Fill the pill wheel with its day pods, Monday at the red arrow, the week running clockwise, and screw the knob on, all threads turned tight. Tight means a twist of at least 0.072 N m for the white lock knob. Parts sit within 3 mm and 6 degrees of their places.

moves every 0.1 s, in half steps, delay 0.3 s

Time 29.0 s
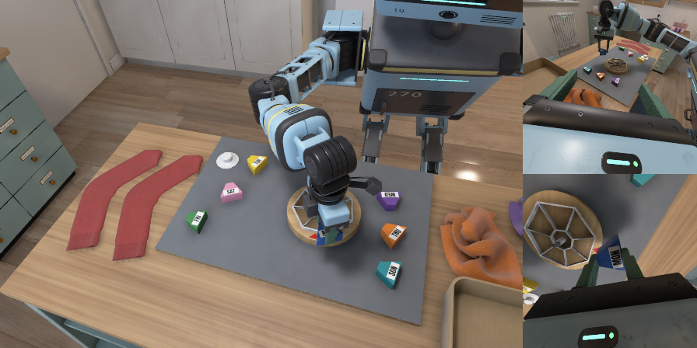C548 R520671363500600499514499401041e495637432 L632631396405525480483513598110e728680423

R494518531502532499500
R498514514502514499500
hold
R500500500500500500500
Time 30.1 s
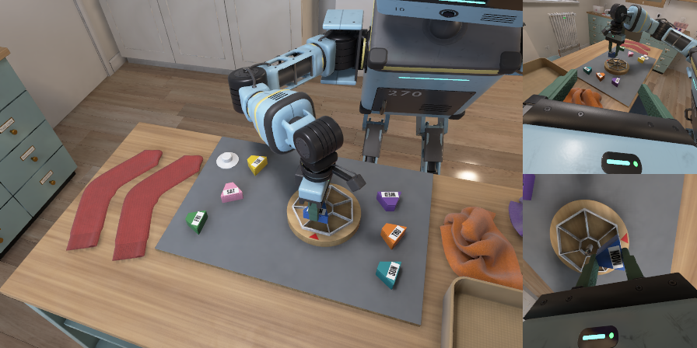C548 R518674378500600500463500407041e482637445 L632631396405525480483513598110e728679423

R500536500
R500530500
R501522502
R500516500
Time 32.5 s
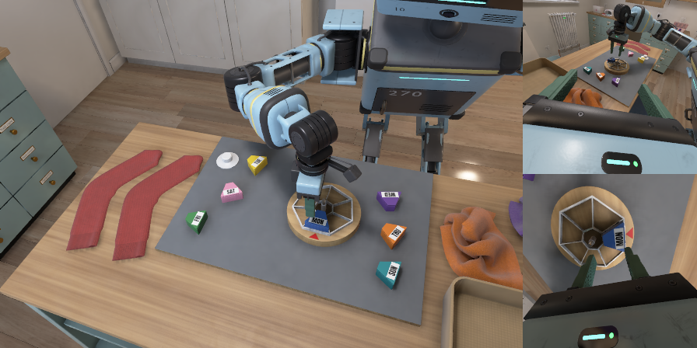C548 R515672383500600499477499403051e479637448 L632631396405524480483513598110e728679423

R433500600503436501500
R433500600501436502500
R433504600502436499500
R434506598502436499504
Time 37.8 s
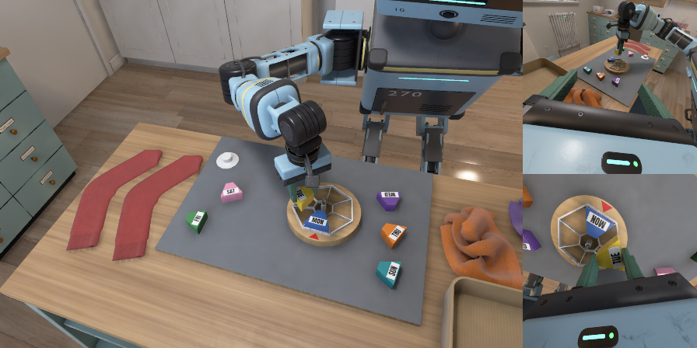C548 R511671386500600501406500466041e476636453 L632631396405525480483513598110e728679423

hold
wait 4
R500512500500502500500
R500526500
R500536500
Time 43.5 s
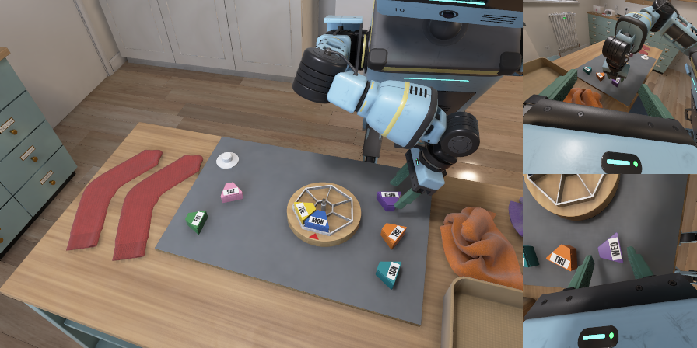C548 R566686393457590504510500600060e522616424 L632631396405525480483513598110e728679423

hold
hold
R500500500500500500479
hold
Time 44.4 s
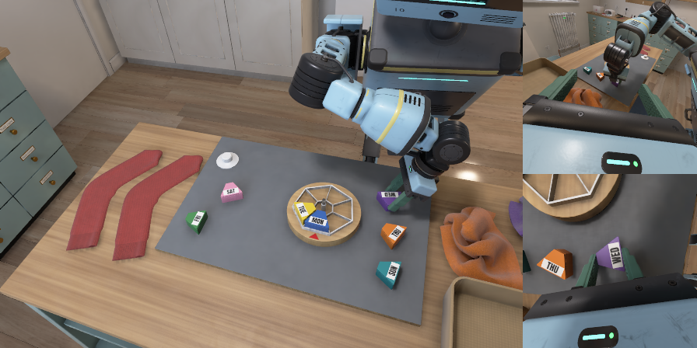C548 R564690393457590504509500600041e520619424 L632631396405525480483513598110e728679423

hold
R500480500500500500496
R498454501
R493426499499496498505
R480412500501488497500
R445426501502468495500
R410452501501448493500e402480560
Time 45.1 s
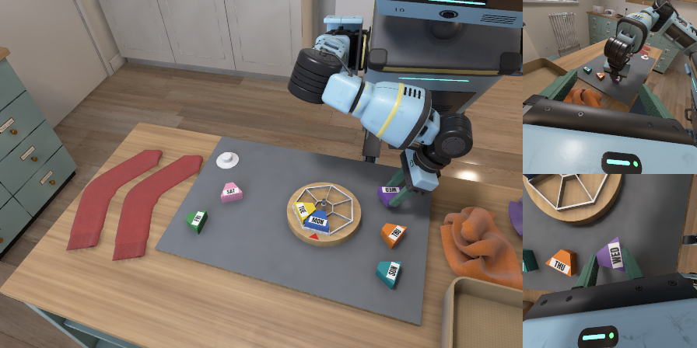C548 R564684394457590503508500600041e520617425 L632631396405525480483513598110e728679423

R391478501500436491500e383500572
R387492503499432494500e381516582
R387498503497430499500e387528590
R389500502495430502500e394546596
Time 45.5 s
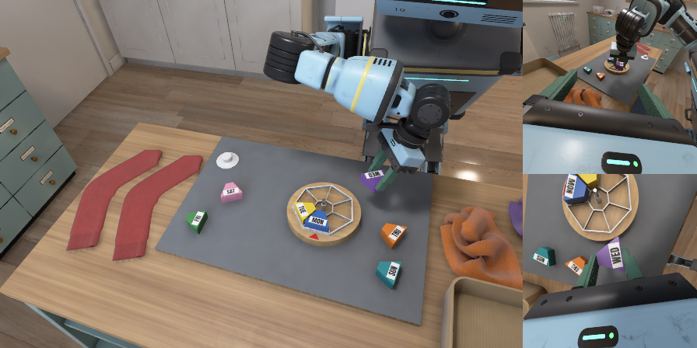C548 R550670394462592492479500598041e507610434 L632631396405524480483513598110e728679423

R398502502495438504500e408560592
R411506503494446507500
R439512501496462506500
R467516500497480503500
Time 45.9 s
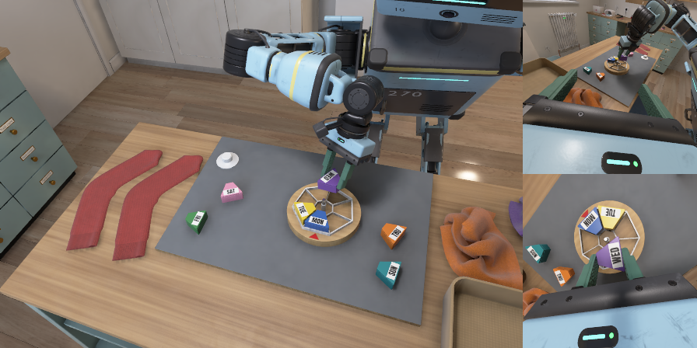C548 R525669394472592473433501574041e481616454 L632631396405524480483513598110e728679423

R487512499499492503500
hold
hold
hold
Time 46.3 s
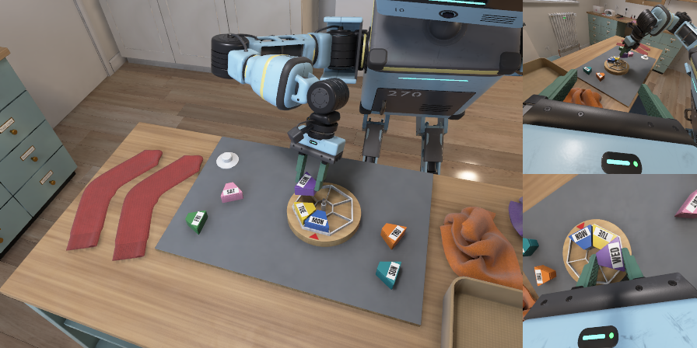C548 R513672394477591465417500556041e471625467 L632631396405525480483513598110e728679423

hold
R502512499
R501526497
R499538498500502500500
R500540500
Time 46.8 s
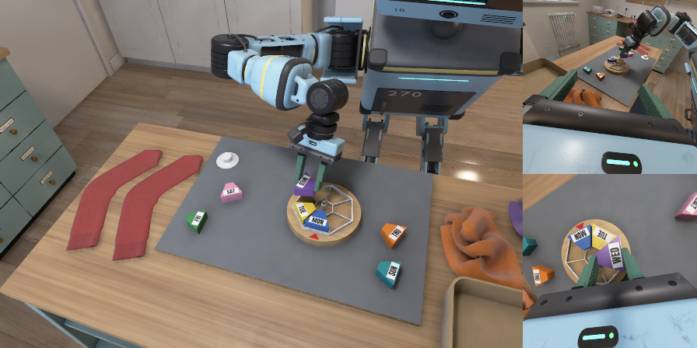C548 R513672394476591465417500556041e470626468 L632631396405525480483513598110e728679423

R501532502498500501500
R501524502
R500518500
R500516500
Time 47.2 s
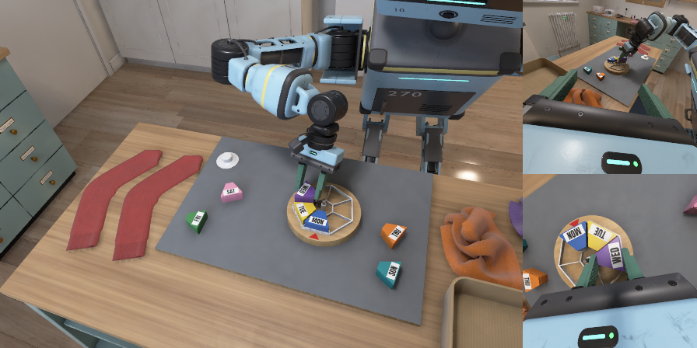C548 R513680394476590465418500557041e470629467 L632631396405525480483513598110e728679423

R500510500e502496499
hold
hold
R500502500502500499510
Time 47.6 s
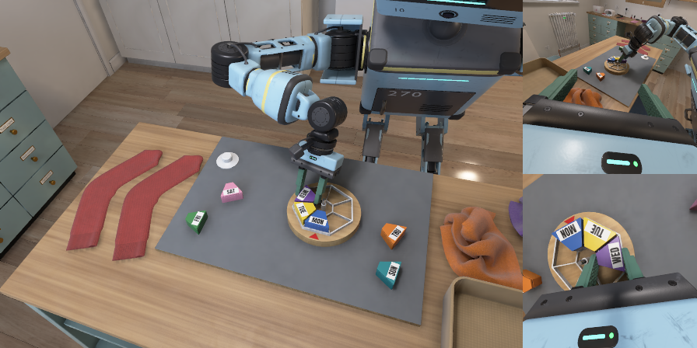C548 R513684394475590464417500556041e470631467 L632631396405525480483513598110e728679423

R500502500502500499507
hold
hold
hold
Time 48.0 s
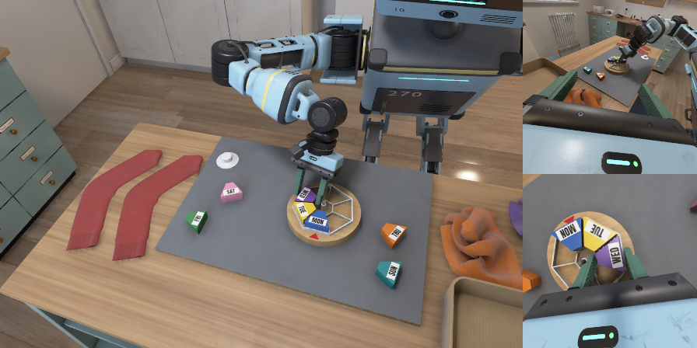C548 R513684394476590465417499556051e470630466 L632631396405525480483513598110e728679423

hold
R500484500
R504464498
R516444493498502501500
R535436484498504501504
R567458468500506500500e546462436
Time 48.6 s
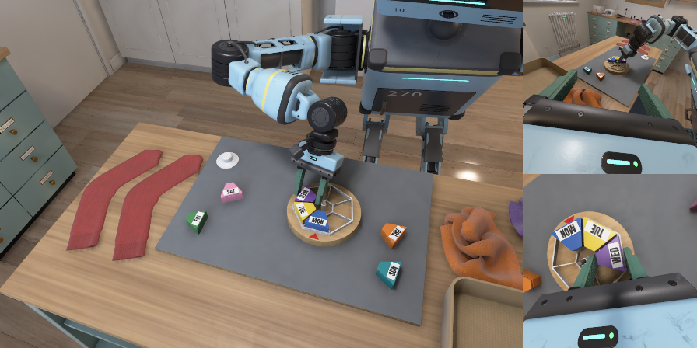C548 R513683394476590465417500556048e470629467 L632631396405525480483513598110e728679423

R596488455500510500503e568464408
R611502450500510500500e584472399
R612504452500510500503e591482404
R609504451500510500500e597488413
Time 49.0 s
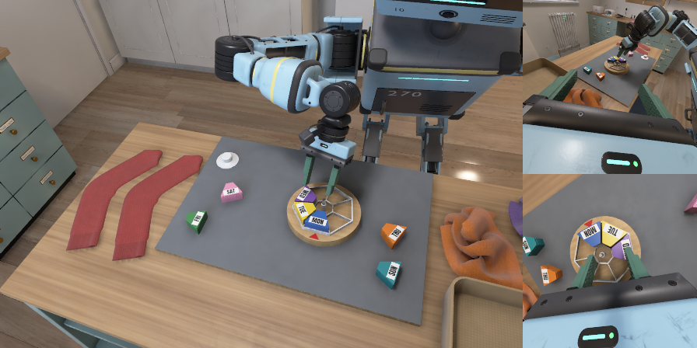C548 R521672391475590465419500559052e475623459 L632631396405525480483513598110e728679423

R604510453500510500500e597496423
R589522460498510501500e583504441
R571532468
R542532481499504498500
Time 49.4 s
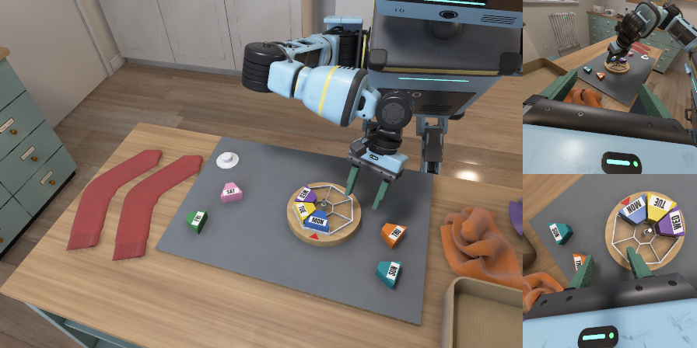C548 R546672380471590467424500565058e495618438 L632631396405525480483513598110e728679423

R516528493
R504516498
hold
hold
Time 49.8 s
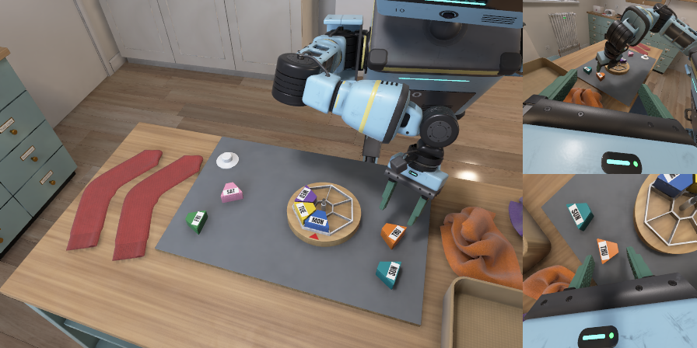C548 R562678373470590469428500569058e510621427 L632631396405525480483513598110e728679423

hold
hold
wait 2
R496510495499500503500
R491522491
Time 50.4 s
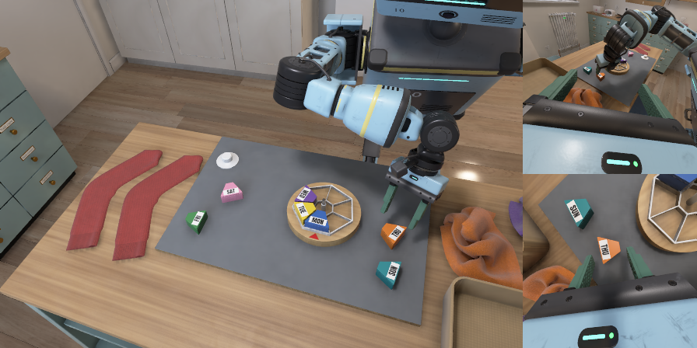C548 R562680373470590468428500569058e511622427 L632631396405525480483513598110e728679423

R490536487
R487542486
R489536490
R491522491
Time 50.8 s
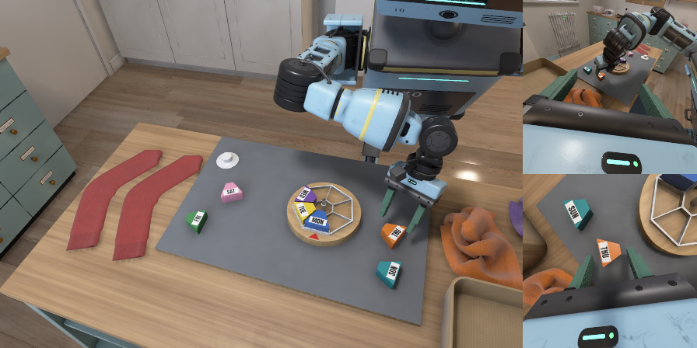C548 R561683371469590468428500569058e511623426 L632631396405525480483513598110e728679423

R496510495
hold
R500500500
R500500500500500500480
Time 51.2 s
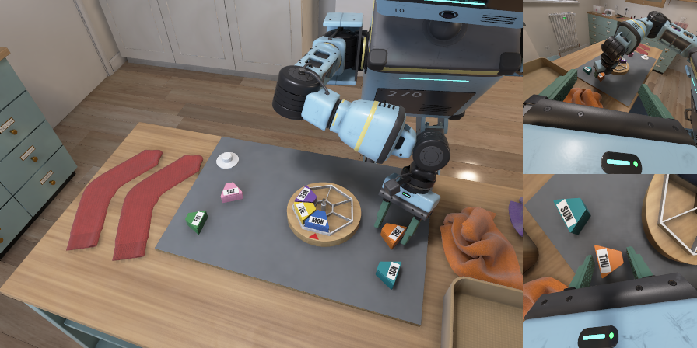C548 R559690369469590468428500569058e510627426 L632631396405525480483513598110e728679423

hold
hold
hold
hold
hold
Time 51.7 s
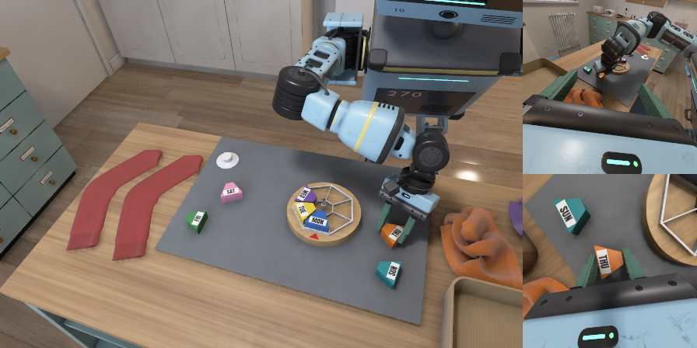C548 R559690369469590468428500569041e510627426 L632631396405525480483513598110e728679423

R500482500500500500505
R500462500500498500500
R496436502503494501500
R492420506507488501500e493454519
R481428517515464500500
